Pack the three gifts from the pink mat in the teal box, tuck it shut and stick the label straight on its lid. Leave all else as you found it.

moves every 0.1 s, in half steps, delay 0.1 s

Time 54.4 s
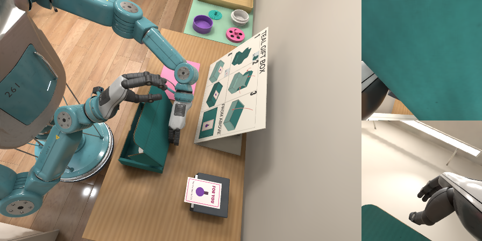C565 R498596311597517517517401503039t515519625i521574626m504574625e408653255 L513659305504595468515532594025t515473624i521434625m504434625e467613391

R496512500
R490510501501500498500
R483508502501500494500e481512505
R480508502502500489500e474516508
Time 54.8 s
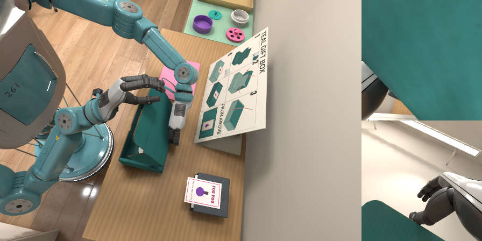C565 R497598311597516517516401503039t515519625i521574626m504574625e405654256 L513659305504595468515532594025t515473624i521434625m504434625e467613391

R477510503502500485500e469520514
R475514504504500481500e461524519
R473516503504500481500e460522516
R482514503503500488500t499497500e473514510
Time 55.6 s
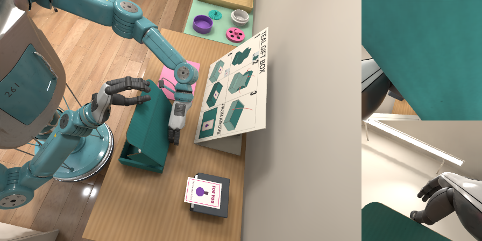C565 R490601311599500517500400500036t515523624i521574626m504574625e395660260 L513659305504594468515532594025t515473624i521434625m504434625e467613391

R496510500500500496500t500492500
R488518500502500489500t500492500
R486526501504500486500t499491500e481504493
R485530503503500483500e487500483
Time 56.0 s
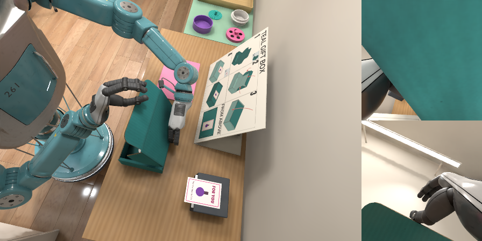C565 R487602311598495517495400499036t516523624i521574626m504574625e394661260 L513659305504594468515532594025t515473624i521434625m504434625e467613391

R485534503502500480500t498489501e498492471
R488536500502500480500t498488501 Li500499500
R491536499502500480500t498488501 Lt501500500
R494536499502500480500t498490500
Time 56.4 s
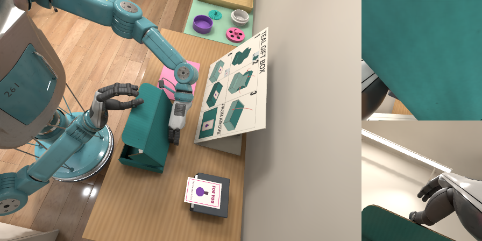C565 R483607312597482517482402497040t516519625i521574626m504574625e392660256 L513659305504594467515532594025t514473624i521433625m504434625e467612391

R498536499502500485500
R503536499501500494500
R508536498500500504500t499497500
R511534497496500514500t499499500 L500500500t501500500
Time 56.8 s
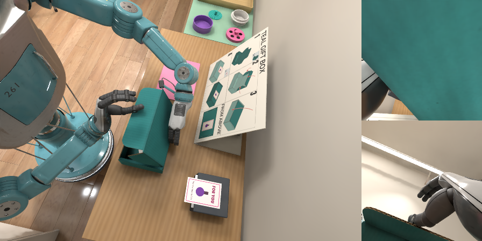C565 R482614312595475517475403495045t515514625i521574626m504574625e393659253 L513659305504595468515532594025t515473624i521433625m504434625e467612391

R512534495496500519500t499500500
R512532495496500523500t499500500
R513526494496500523500t499500499
R511522497494500522500
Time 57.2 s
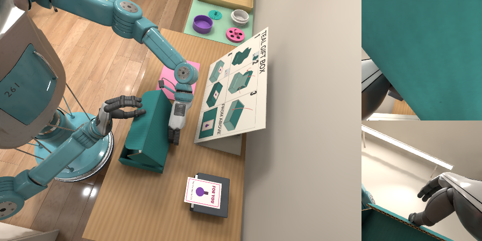C565 R485620311598489517489401498040t515518625i521574626m504574625e390660253 L513659305504595468515532594025t515473624i521433625m504434625e467612391

R508516498495500516500t498496500
Li500500501
Rt498491501
hold
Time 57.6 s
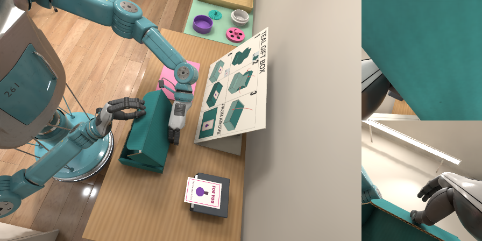C565 R486622311598498518498400500035t516524623i521574626m504574625e387661253 L513659305504594467515532594025t515473624i521433626m504434625e467612391

Rt497489501 L500498500i500501500
R498508496t497488502 L497480501
R494510494t497487502 L493460500
R490510494 L483444502i500500499
R489510496500500504500t497489501 L474438505
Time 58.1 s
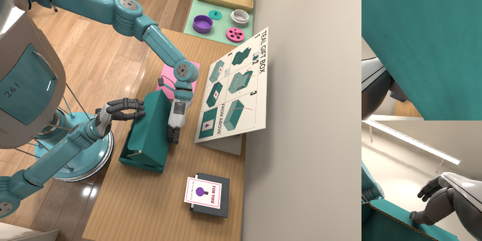C565 R485623311598498518498400500038t515521624i521574626m504574625e386661253 L512655305504594468515532594025t515473624i521433626m504434625e468611393

R490512497498500508500t498489500 L465432507505498499500e509452545
R490514497498500511500 L458432508510498499500e510438538
R491516499498502511500 L466456506512500500500e506452522
R495516501497502512500 L480486502511500502500e502476504
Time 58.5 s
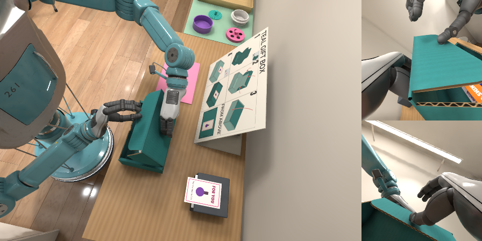C565 R482625310598502518502400500041t514518625i521574626m504574625e382662252 L505641307506596471515528595025t515473624i521433625m504434625e469601402

R496518502498500515500t499494500 L486502501511500502500
R495516501498500515500e473508519 L487506499510500499500
R497510501t500496500e479506516 L491506499
R500506500498500503500t500497500
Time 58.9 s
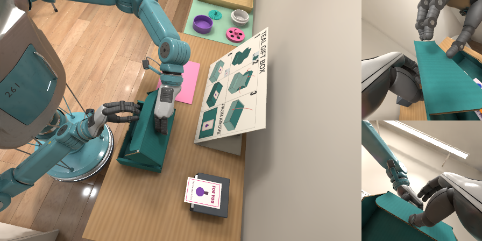C565 R480628311598512517512401502044t514515625i521574626m504574625e377663255 L502639307506597478514521597025t514473624i521433625m504434625e470596402

Rt500498500
Rt500499500 Lt502501500
R503500499t500500501i500497499m500498500 Lt502498500i501501500m500502500
R508488498t501505500i500494500m500495500 L501504498t501495500i500504500m500504500
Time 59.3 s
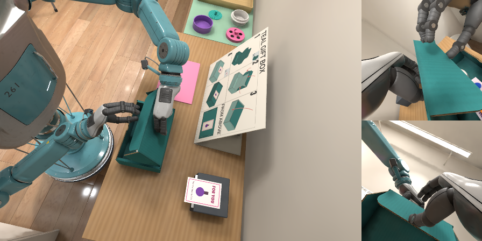C565 R480629311598514517514401503043t514516624i521574626m504574625e376664256 L502639307506598479514520597025t514473624i521433625m504434625e470596402

R514474496501498498500t501505500 L504502498m500505500
R510472499t500506499i500496500m500495500 L508500498t500496500i500504500m500505500
R500478500t500505500i500494500m500495500 L510498499t500496500i500505500m500505500
R495482501t499504500i500494500m500495500 L512496500t500496500i500505500m500505500
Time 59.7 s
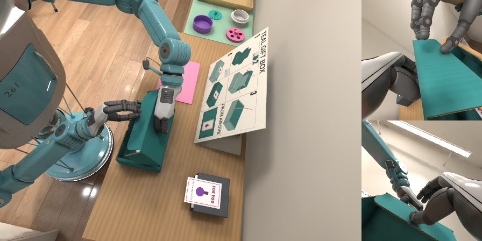C565 R482625310597513518513401502030t516523624i521568625m504568625e377664258 L503639307506598479514520597016t515468624i521436625m504439625e470596401

R493480500i500495500m500495500 L513494501t500496500i500505500m500505500
R495480501t499503500i500494500m500495500 L517494522493498500500t500496500i500505500m500505500
R494478499t500503500i500494500m500495500 L519494546485496503500t500496500i500505500m500505500
R492484474499496502500t500503500i500494500m500495500 L521496563481496505500t500496500i500506500m500505500
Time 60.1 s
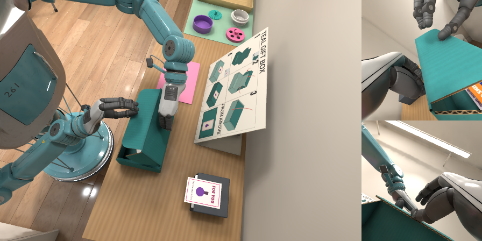C565 R480620310597513518513401502018t515528624i521560626m504562625e376664260 L506637310506597476513523596005t515463624i521442626m504446625e470597402

R488492442498494503500t500504500i500494499m500495500 L520496565479496504500t500496500i500506500
R485498424499494506500t500504500i500494500m500495500 L518496564480496502500t500496500i500505500
R485498424500492504500t499504500i500495500m500495500 L518496564482496503500t500495498i500505498m500502499e480522553
R485498426498492503500t499503500m500495500 L520496565481496505500t502481492i499514494m500506497e479522548
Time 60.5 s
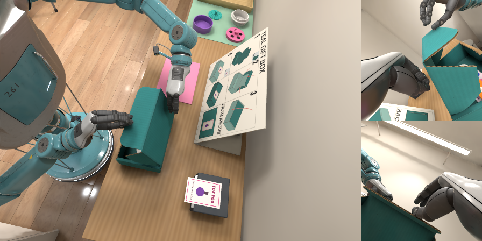C565 R477619299596517522516401504007t516533624i521553626m504556625e373662250 L510636323504592462510537592000t515459625i521448626m504450625e467603415

R486498425498494503500t499503501m500495500 L518498564479496504500t503474488i498518491m500509495e479524543
R486500425500494504500t500504501 L510498562476494505500t502483493i499512495m500505497
R489500428500492504500t500504500 L500496556476494505500t501493498i499506498m501501500
R498512436499492506500t500506500e467530564 L481496540476494505500t501501500i499501500m501499501
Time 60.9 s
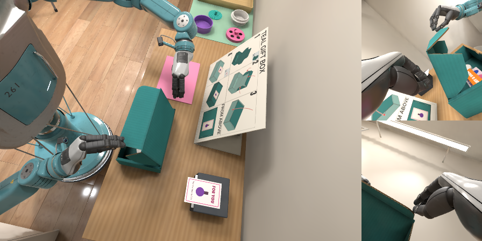C565 R474619283594520528519402506000t515537625i521551626m504551625e364656239 L513635336503585448505552585000t514455623i522450625m503452624e462608425

R509530445498492508500t500505498i500497499m500499499e486538582 L463496523478496506500
R519542465499492506500t502517493i499489495m500495497e506528564 L453498512479496504500t500499499
R526546483498492503500t503525489i498483492m500492496 L452498507480496502500
R531550490498492503500t502516494i499489495m500496498 L451500504481496505500
